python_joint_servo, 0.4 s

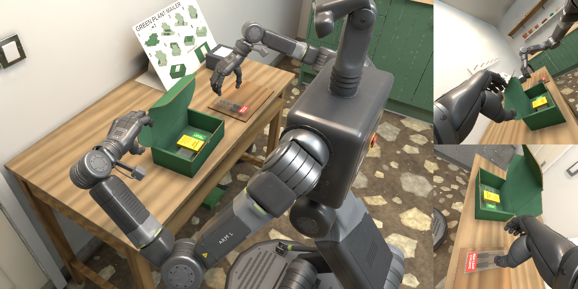R joints 42 53 -29 105 85 -80 -28, 448 -246 969, 0 0 -100, 46 89 0, 67, tips 15 6 124, 21 88 125, 4 88 125, -12 89 122, -27 88 109. L joints 31 39 6 101 112 -86 -47, 429 228 1098, 15 -65 -74, -17 72 -67, 56, tips 15 -11 124, 21 -82 125, 4 -82 125, -13 -83 122, -28 -85 109. Torso joints 317. Base. Camera -131 748 1767, 39 -61 -69, -84 -53 0
right.servo_j([0.738, 0.927, -0.505, 1.834, 1.477, -1.405, -0.490])
right.gripper.move(0.067)
right.move_thumb(0.015, 0.006, 0.124)
right.move_index(0.021, 0.088, 0.125)
right.move_middle(0.004, 0.088, 0.125)
right.move_ring(-0.012, 0.089, 0.122)
right.move_little(-0.027, 0.088, 0.109)
left.servo_j([0.533, 0.677, 0.111, 1.756, 1.957, -1.500, -0.812])
left.gripper.move(0.056)
left.move_thumb(0.015, -0.011, 0.124)
left.move_index(0.021, -0.082, 0.125)
left.move_middle(0.004, -0.082, 0.125)
left.move_ring(-0.013, -0.083, 0.122)
left.move_little(-0.028, -0.085, 0.109)
torso.move(0.317)
base.move(0.000, 0.000, 0.000)

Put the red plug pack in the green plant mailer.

right.servo_j([0.798, 0.880, -0.541, 1.574, 1.665, -1.612, -1.074])
right.gripper.move(0.068)
right.move_thumb(0.015, 0.005, 0.124)
right.move_index(0.021, 0.088, 0.126)
right.move_little(-0.028, 0.090, 0.109)
left.move_index(0.021, -0.082, 0.126)
left.move_middle(0.004, -0.083, 0.125)
